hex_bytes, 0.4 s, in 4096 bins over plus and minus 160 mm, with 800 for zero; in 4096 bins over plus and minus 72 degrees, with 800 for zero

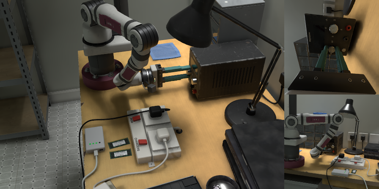R 140 700 1012, 98 0 18, 0 100 0, 25. Camera 774, -3 62 78, 100 4 0

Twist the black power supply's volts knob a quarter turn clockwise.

8018008007FD7F78038D2
